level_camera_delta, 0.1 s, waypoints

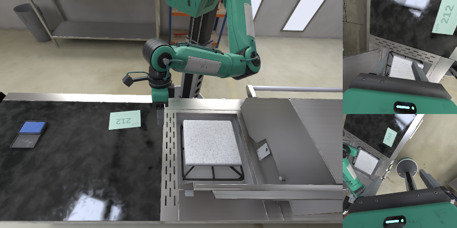R -168 103 652, 0 100 0, -71 0 71, 110. L -24 453 322, 1 97 -23, -7 23 97, 70. Camera 1623, 3 82 58, 100 -3 0

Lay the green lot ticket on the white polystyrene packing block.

R501500500500500500500 L482519514502499500500
